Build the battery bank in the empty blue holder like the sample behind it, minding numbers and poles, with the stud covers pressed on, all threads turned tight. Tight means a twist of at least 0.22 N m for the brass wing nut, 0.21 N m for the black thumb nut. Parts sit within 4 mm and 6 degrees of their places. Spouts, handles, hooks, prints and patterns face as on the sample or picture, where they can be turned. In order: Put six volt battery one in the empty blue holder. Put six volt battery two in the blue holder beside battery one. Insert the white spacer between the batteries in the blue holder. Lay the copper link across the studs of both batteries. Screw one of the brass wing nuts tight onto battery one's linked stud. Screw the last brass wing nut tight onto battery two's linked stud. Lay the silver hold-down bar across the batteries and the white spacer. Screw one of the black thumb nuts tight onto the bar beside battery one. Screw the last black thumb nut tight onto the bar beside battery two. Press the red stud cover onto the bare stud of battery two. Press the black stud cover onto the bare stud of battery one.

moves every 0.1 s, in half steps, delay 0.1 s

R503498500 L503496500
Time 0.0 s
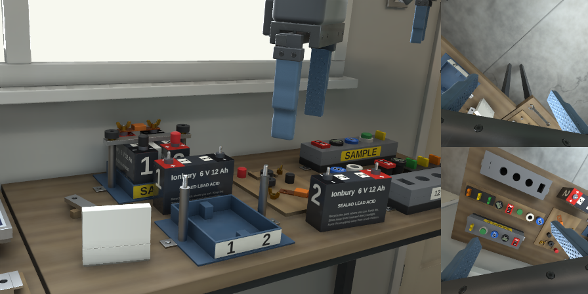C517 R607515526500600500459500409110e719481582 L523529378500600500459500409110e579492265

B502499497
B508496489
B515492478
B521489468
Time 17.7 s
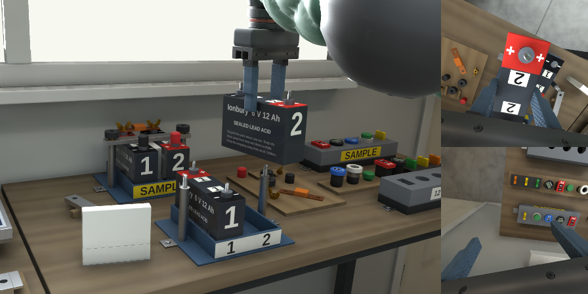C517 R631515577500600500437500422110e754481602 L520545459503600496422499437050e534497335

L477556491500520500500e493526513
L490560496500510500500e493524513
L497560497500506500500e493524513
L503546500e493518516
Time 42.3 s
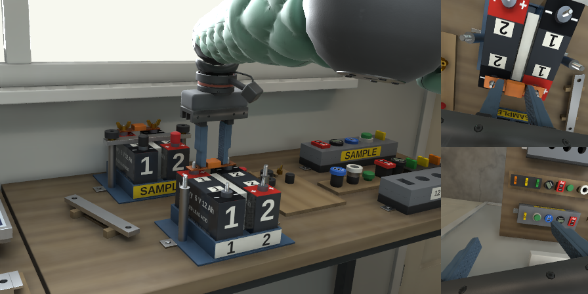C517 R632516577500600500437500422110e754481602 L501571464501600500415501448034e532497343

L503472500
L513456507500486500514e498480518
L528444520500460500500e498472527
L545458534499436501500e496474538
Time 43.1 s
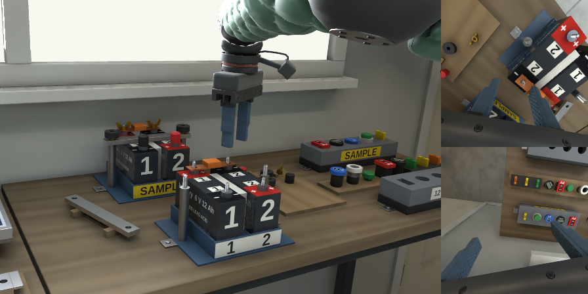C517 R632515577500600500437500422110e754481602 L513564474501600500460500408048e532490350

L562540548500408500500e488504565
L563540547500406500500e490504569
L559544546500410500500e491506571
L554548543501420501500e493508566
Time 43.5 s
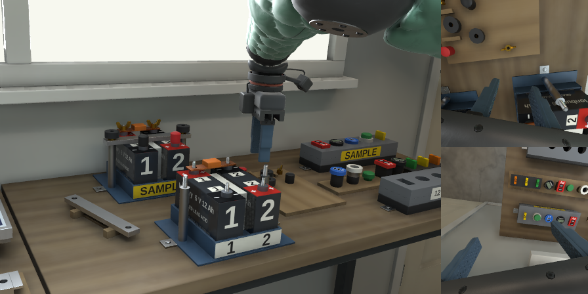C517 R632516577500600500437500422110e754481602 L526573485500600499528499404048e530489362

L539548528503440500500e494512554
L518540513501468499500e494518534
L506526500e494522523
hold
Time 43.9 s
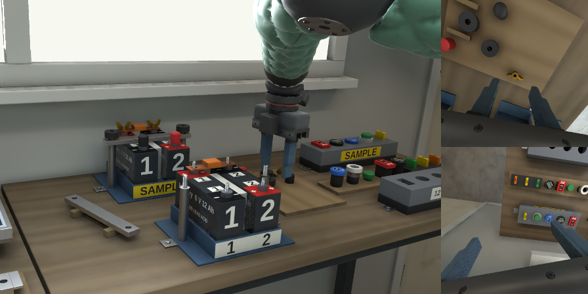C517 R632516577500600500437500422110e754481602 L534583492500600500566500425048e529490371

L500498497
hold
hold
L501498499
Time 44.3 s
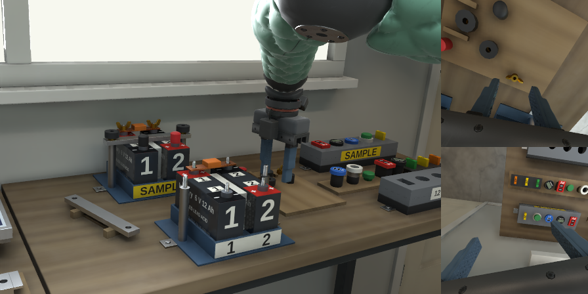C517 R632516577500600500437500422110e754481602 L534585492500600500567500425048e529491371

hold
L500498497
L499498496
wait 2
L501500499500500500496
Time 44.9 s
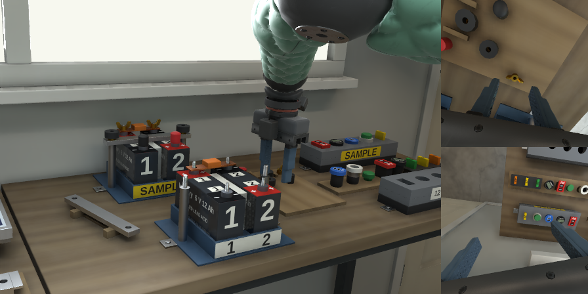C517 R632516577500600500437500422110e754481602 L534585492500600500567500425048e529492371

L501508499500504500500
L503518497500510500500
L503528497500512500500
L501534499501510501500
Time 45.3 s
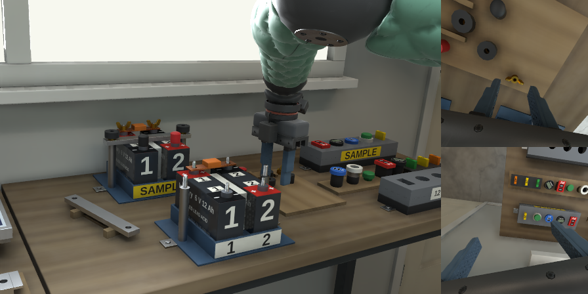C517 R632516577500600500437500422110e754481602 L534587492500600500564500423044e528493371

L500528497
L501516496500502500500
L500506497
hold
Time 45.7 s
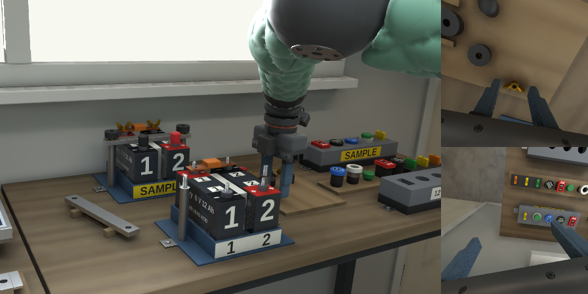C517 R632516577500600500437500422110e754481602 L534594492500600500560500420044e528496372

L501498499
L501498499500500500460
L501498499500500500460
L500498497500500500462
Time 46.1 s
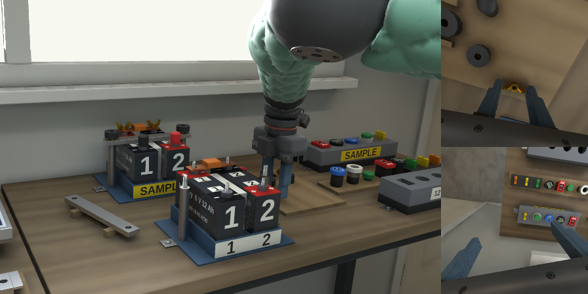C517 R632516577500600500437500422110e754481602 L534594492500600500560500420033e528496372

hold
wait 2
L500478497e501492510
L500456497e503482503
L494422491500506500500e506472492
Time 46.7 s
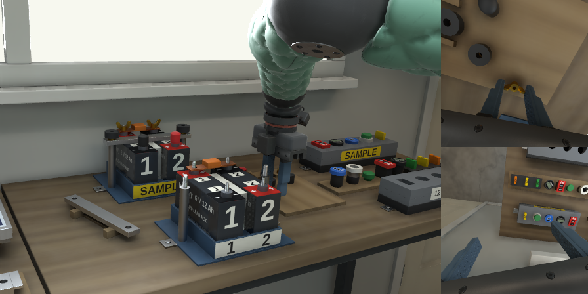C517 R632516577500600500437500422110e754481602 L534591492500600500560500420032e528495372

L485400484500516500500e507468479
L465394470500532500500e509472466
L447408454500548500500e507484456
L425428439500566500500e506502446
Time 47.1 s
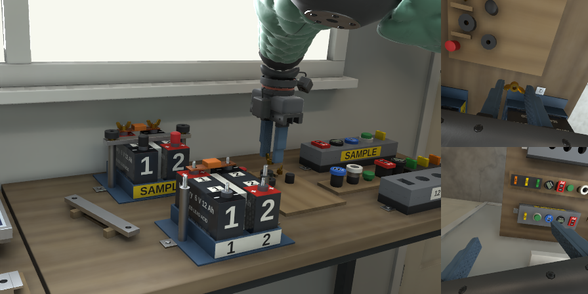C517 R632516577500600500437500422110e754481602 L529572488500600500545500411032e530488365

L414456430500578500500e506510443
L410478429500582500500e505520451
L408488427499584501500e504522453
L413496429499580501500e503526463
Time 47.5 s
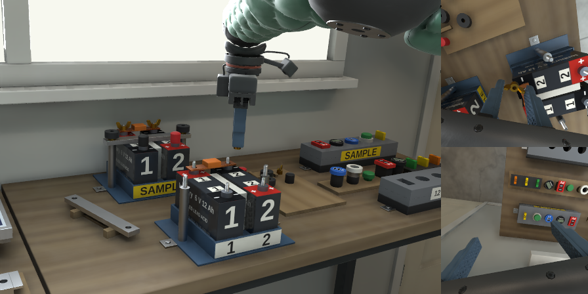C517 R632516577500600500437500422110e754481602 L510563473500600500489500401032e532489351

L421496435499574501500e503522472
L442496450499556501500e500518486
L463496469499536501500e499512496
L483498486500518500500e497502508
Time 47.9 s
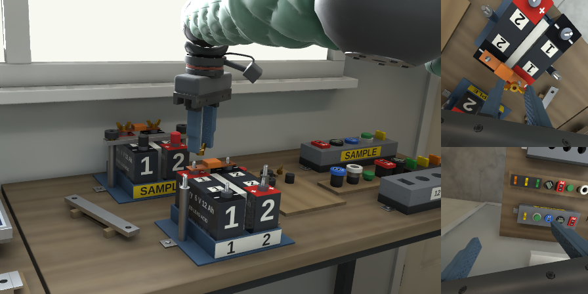C517 R632515577500600500437500422110e754481602 L495563461500600500445500416032e534493341

L496498496500506500500e496504513
Le496504513
hold
hold
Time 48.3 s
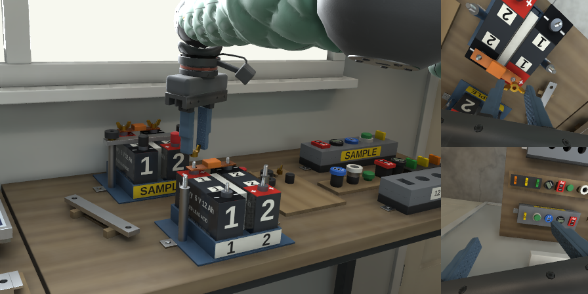C517 R632516577500600500437500422110e754481602 L493563460500600500441500419032e534494340

L503496500
hold
L504494501
hold
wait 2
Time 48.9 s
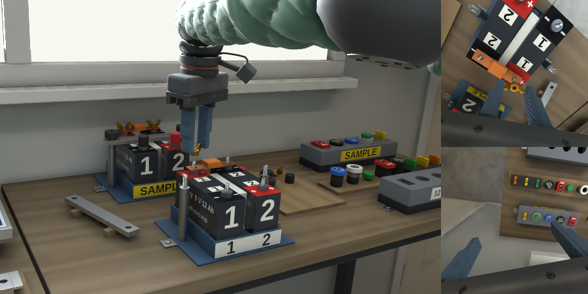C517 R632516577500600500437500422110e754481602 L494563460500600500441500419032e534493340

L501498499
L501500499
L503504500
L503506500
L501506499
L501506499
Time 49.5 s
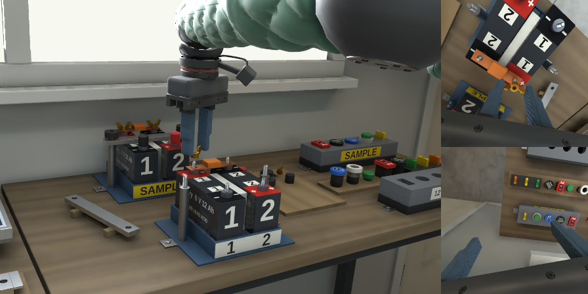C517 R632515577500600500437500422110e754481602 L494564460500600500441500419032e534494340

L503506500
L503506500
L501506499
L501504499
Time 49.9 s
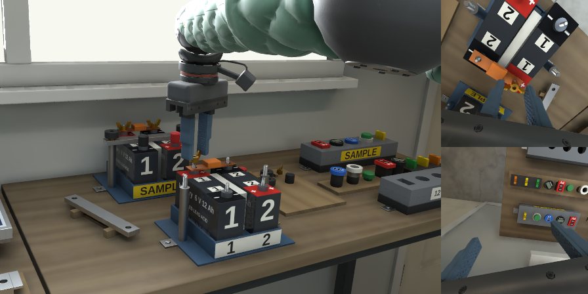C517 R632515577500600500437500422110e754481602 L494566460500600500441500419032e533495340

L501504499
L503502500
L503500500
hold
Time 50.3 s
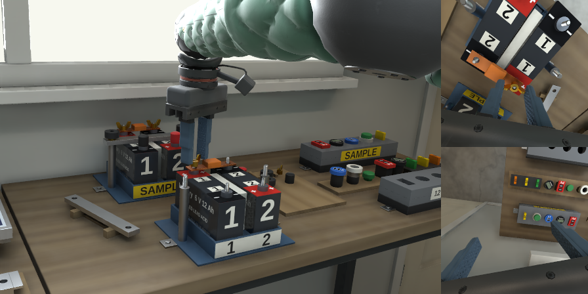C517 R632515577500600500437500422110e754481602 L494568460500600500441500419032e533495340

hold
L501498499500546500500e496504513
L501500499500590500500
L501500499500608500500e494510514
L503500500500610500500
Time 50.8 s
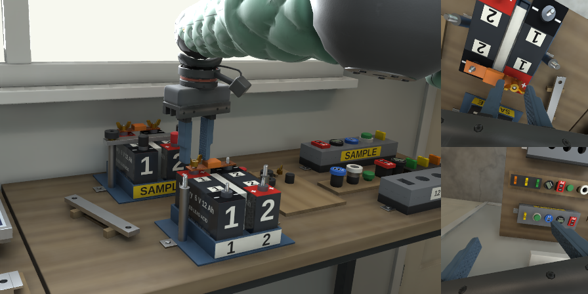C517 R632515577500600500437500422110e754481602 L494568460500600500419500442032e533496340

L503500500500608500500e496506513
L503500500500610500500
L503500500500608500500e494510514
L501500499500610500500
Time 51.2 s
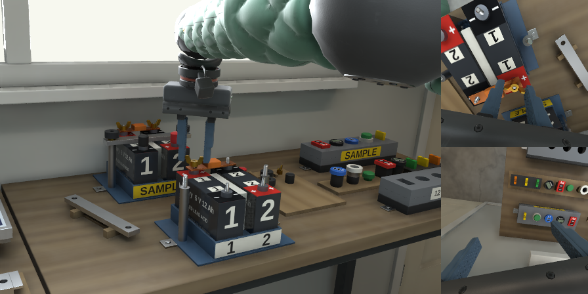C517 R632516577500600500437500422110e754481602 L494568460500600500402500519032e533497340

L501500499500606500500e494510514
L501500499500608500500
L503500500500608500500e496506513
L503500500500610500500
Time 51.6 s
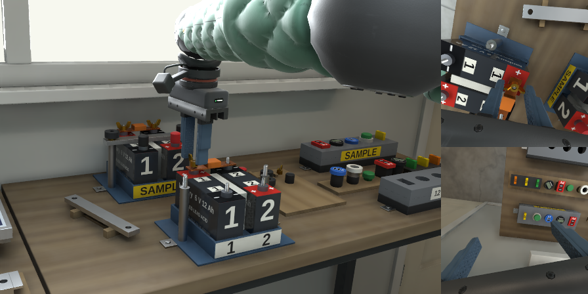C517 R632516577500600500437500422110e754481602 L494568460500600500446500584032e533499340

L503500500500608500500
L501500499500608500500e494510514
L501500499500608500500
L501500499500608500500e496504513
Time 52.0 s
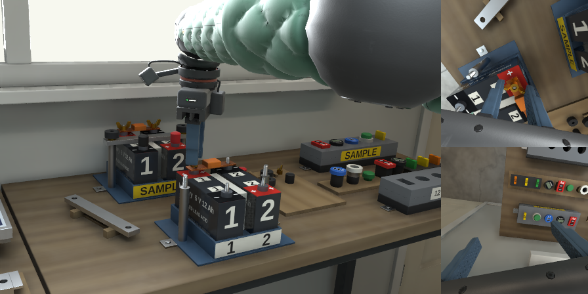C517 R632515577500600500437500422110e754481602 L494568460500600500524500597032e533500340

L501500499500608500500
L503500500500602500500
L501500499500564500500
L501500499500522500510
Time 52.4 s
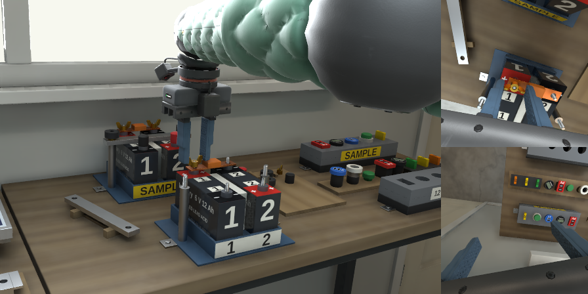C517 R632516577500600500437500422110e754481602 L494568460500600500586500551032e533502339

L501500499500502500506
Le496498516
hold
hold
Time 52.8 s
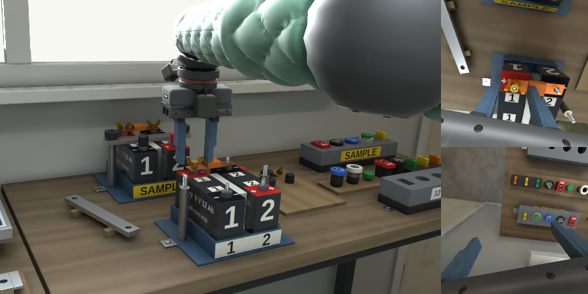C517 R632516577500600500437500422110e754481602 L494569460500600500591500542039e533502340

L504496499500500500500
L503494500500492500500
L501494499500454500500
L501492499500414500500e496498516
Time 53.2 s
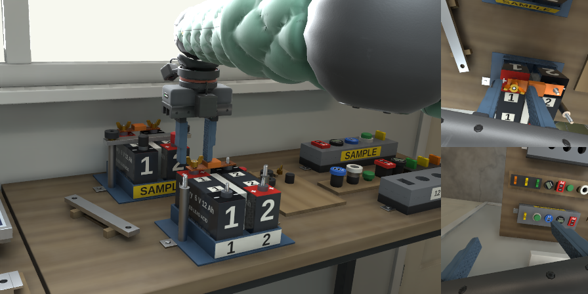C517 R632515577500600500437500422110e754481602 L494568460500600500588499548038e533501340

L501494499500394500500e497492514
L503494500500388500500
L504496499500390500500e497494514
L501496499500388500500
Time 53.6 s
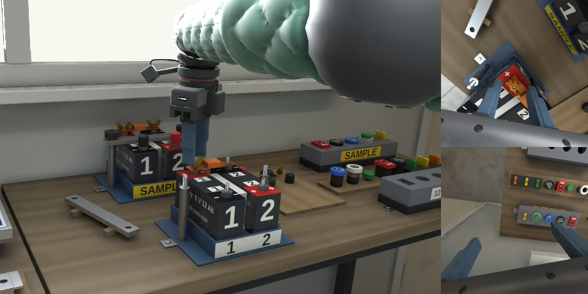C517 R632516577500600500437500422110e754481602 L494568460500600500528499596038e533500339

L501496499500388500500
L501498499500386500500e496498516
L503498500500388500500
L503496500500388500500e496492518
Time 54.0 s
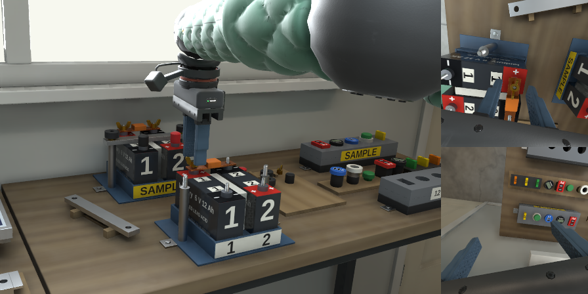C517 R632515577500600500437500422110e754481602 L493568460500600501448499585038e533499339

L501498499500390500500
L501496499500390500500e496494518
L501498499500386500500
L503496500500388500500e496494518
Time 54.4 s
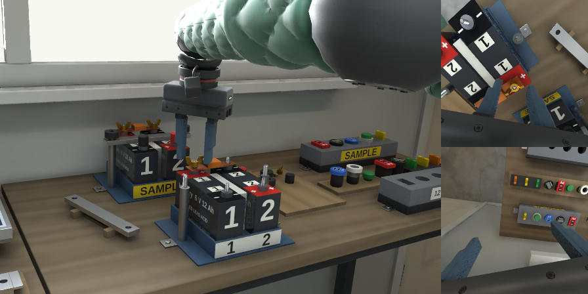C517 R632516577500600500437500422110e754481602 L494568460500600500402500520038e533498340

L503496500500388500500
L503494500500390500500e496494518
L501498499500388500500
L501496499500388500500e497490517
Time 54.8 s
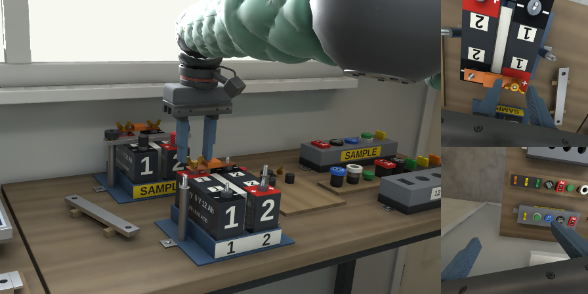C517 R632515577500600500437500422110e754481602 L494568460500600500419500441038e533496340

L501498499500398500500
L503496500500438500500
hold
L501496499500496500500
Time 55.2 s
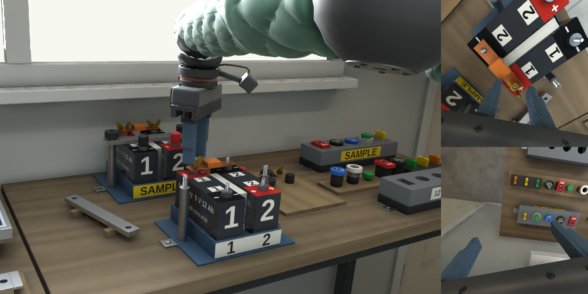C517 R632516577500600500437500422110e754481602 L494568460500600499466499406038e533495341

L501496499
hold
L503496500500502500462
hold
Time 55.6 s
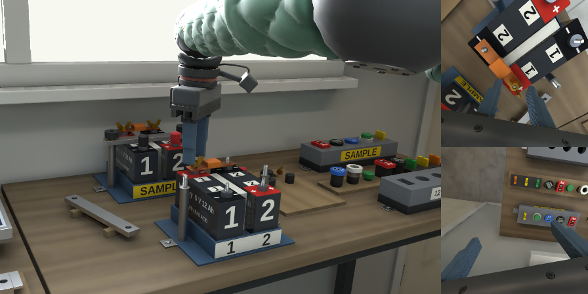C517 R632515577500600500437500422110e754481602 L494568460500600499466499406038e533495341

hold
L503498497
hold
hold
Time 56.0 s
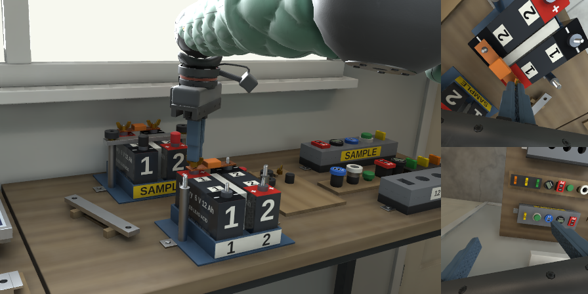C517 R632516577500600500437500422110e754481602 L494568460500600500466500406002e533495341

L503498497500510500500
L503498497500550500500e496504513
L501498499500590500500
L501498499500610500500e494510514
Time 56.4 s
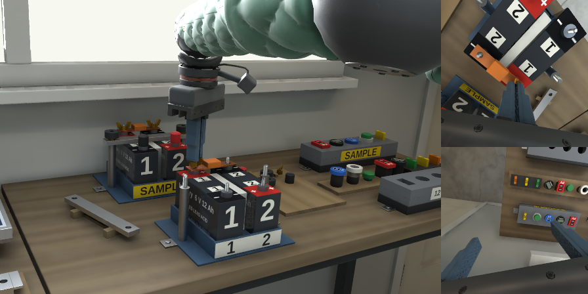C517 R632516577500600500437500422110e754481602 L494568460500600500444500417002e533495340

L501498499500612500500
L503498497500610500500e494510514
L503498497500614500500
L501498499500612500500e494510514
